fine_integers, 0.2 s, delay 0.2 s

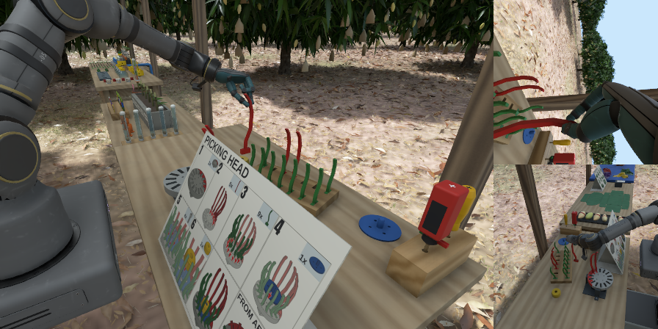R 581 208 292, 22 -62 -75, 95 -3 30, 0, tips 12 28 105, 14 44 106, 6 38 53. Base. Camera 209 -437 479, 43 78 -46, 87 -49 0
58089,20765,29202,18440,16142,-3376,41,1250,2782,10465,1384,4362,10555,565,3805,5325,0,0,0

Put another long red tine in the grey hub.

48363,24222,26458,18460,16074,-3517,0,1414,3660,10224,1494,3509,10318,565,3806,5314,1,-1,0
